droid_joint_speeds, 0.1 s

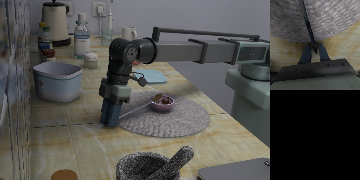R joints -29 98 207 244 -1 -87 7, 916 465 925, 18 7 -98, -37 93 0, 28. Camera 1123 1359 1397, -28 -88 -37, -96 28 6

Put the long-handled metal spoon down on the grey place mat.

[0.00, 0.08, 0.004, 0.003, 0.00, -0.08, 0.00, 0.70]
